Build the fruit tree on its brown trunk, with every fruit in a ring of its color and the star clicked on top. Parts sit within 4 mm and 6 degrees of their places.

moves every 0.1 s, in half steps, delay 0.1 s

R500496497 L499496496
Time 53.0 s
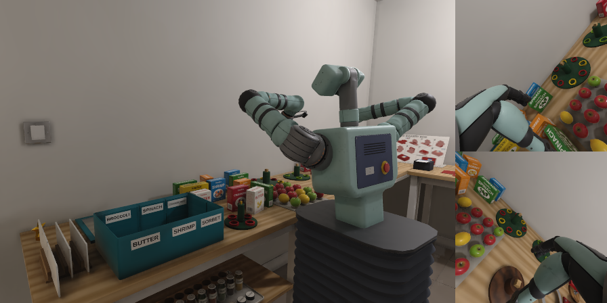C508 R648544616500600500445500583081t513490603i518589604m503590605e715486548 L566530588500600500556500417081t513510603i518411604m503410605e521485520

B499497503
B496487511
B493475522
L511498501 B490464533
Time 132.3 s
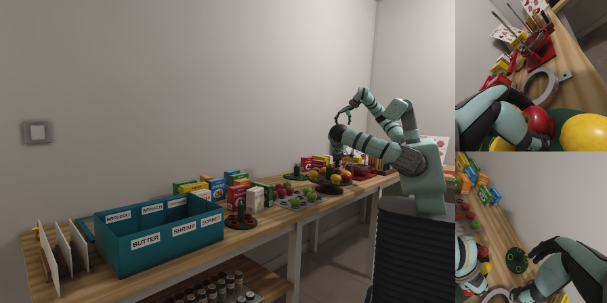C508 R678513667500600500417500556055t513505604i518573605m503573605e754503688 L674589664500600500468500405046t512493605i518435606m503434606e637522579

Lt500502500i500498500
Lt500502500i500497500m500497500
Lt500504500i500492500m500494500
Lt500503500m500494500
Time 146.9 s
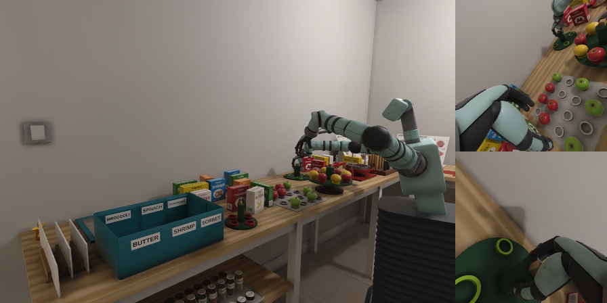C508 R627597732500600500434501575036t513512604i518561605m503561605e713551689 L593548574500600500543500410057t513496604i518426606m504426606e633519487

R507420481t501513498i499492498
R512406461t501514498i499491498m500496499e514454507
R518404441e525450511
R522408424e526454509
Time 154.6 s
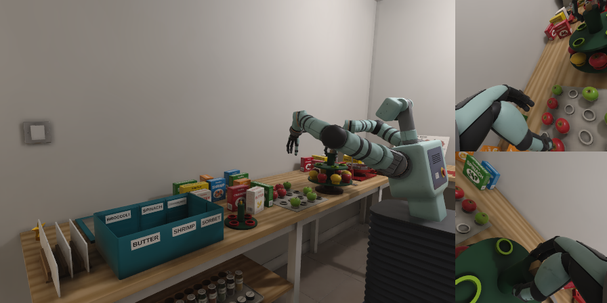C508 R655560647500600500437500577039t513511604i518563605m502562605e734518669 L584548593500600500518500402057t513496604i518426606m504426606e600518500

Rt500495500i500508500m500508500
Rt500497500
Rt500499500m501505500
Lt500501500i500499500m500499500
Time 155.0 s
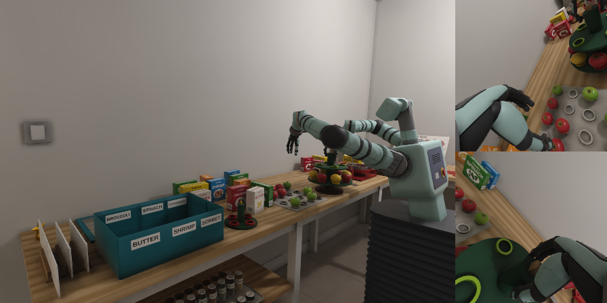C508 R655560648500600499437500577050t512507604i518569605m503569605e734518669 L584548594500600500518500402057t513496604i518426606m504426606e600518499

R503484497 L509496505t500503500i500497500m500497500
R504468499 L519498513
R512444505 L532510523
R525422511 L545524535
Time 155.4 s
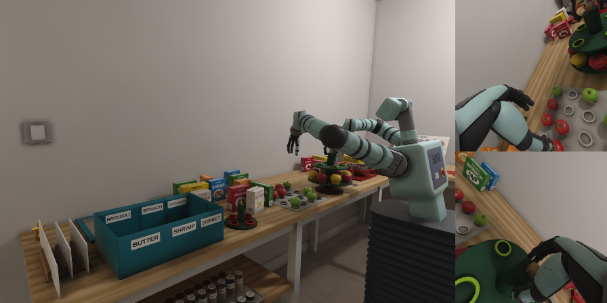C508 R655557647500600500437500577051t512507604i518571605m504571605e734517669 L586548595500600500518500402061t513497605i518424606m504424606e600518500

R542410522500498500500e546474498 L556542545
R561408532e561480501 L565558553
R574414542 L566570554
R583420546502498499500 L565576553
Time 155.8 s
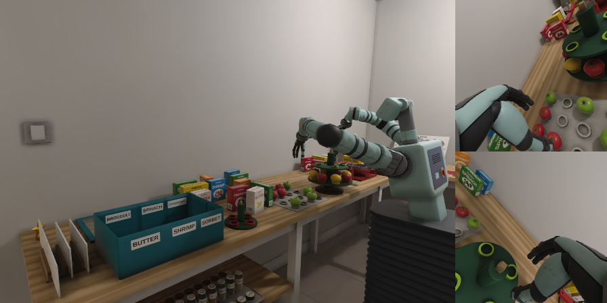C508 R663539652499600499436500577051t512507604i518571605m504571605e744510668 L597558604500600500518500402063t513498605i518423606m504423606e597518508

R587426547 L558578548500498500500
R589432548 L553582542
R591440549 L543578532
R592444551502498499500 L532572526503500500500e490526547
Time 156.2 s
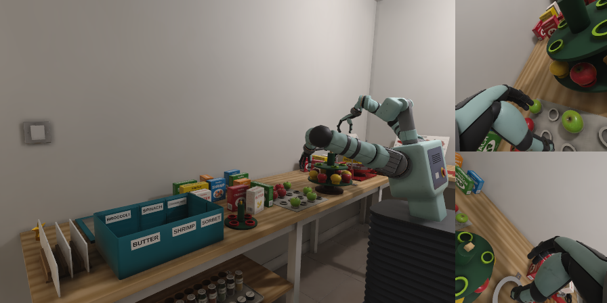C508 R682523663499600500435500576051t512507604i518571605m504571605e763508666 L609576615500600499519499402063t513498605i518423606m504423606e594521522

R587454547 L521562516e494524539
R577464542 L514550507e495522528
R565474534 L507536502
R554482528 L503524500
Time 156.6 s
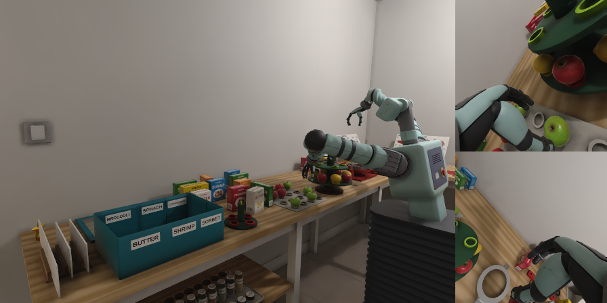C508 R700513674499600500434500575051t512507604i518571605m504571605e778510664 L614591620500600500519500402063t513498605i518423606m504423606e592526530

R538494520 L502512499
R522504510
R511504504
hold
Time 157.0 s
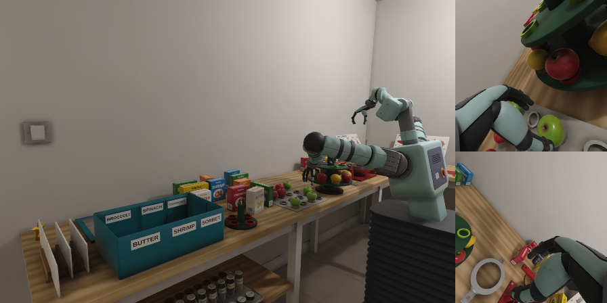C508 R709512679500600500434500576051t512507604i518571605m504571605e784512662 L615594620500600500519500402063t513498605i518423606m504423606e592528531

hold
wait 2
L500498497
R499498496 L497498497
hold
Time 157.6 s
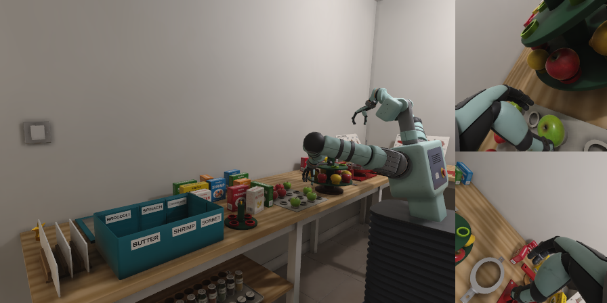C508 R710513679500600500435500576051t512507604i518571605m504571605e785513662 L615594620500600500519500402063t513498605i518423606m504423606e592528531

hold
hold
R502496496 L502514499
L503530497
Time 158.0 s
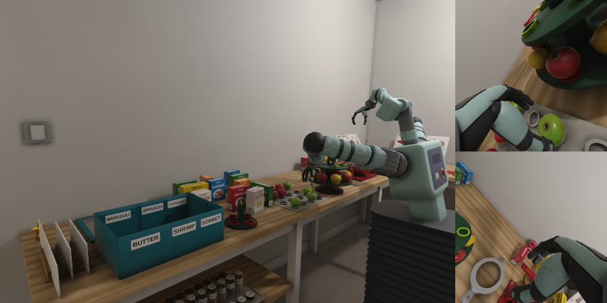C508 R709513679500600500435500576051t512507604i518571605m504571605e785513662 L614594620500600500519500402063t513498605i518423606m504423606e592528531

L502542496
L500546497t500497500i500501500m500503500
L500536497t500495500i500504500m500505500
L502522499
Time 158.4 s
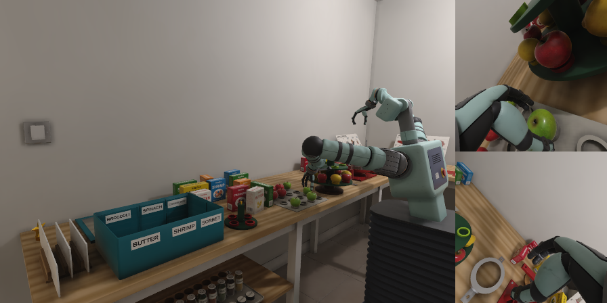C508 R709513679500600500435500576051t512507604i518571605m504571605e785513662 L614603620500600500519500402062t513498605i518423606m504423606e591533533

L502510499t500495500i500504500m500505500
Lt500495500i500504500m500505500
Li500504500m500505500
Lt500501500i500504500m500505500
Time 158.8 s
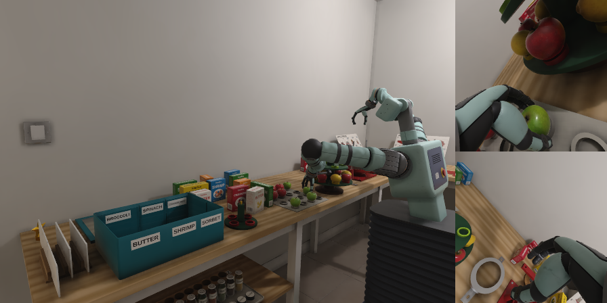C508 R709513679500600500435500576051t512507604i518571605m504571605e785513662 L614607620500600500519500402052t513493605i518428606m504429606e591536533

Li500504500m500505500
Li500504500m500500499
Li500505500
Li500505500
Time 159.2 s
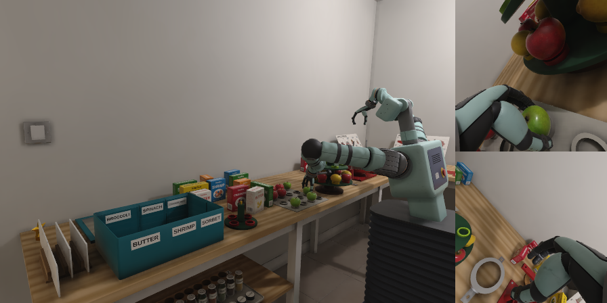C508 R709513679500600500435500576051t512507604i518571605m504571605e785513662 L614607620500600500519500402049t513494605i518433606m504433606e591536533

Lt500498500i500501500m500501500
Lt500493500i500503499m500502500
Lt500488500i500505499m500504500
Lt500487500i500507499m500504500
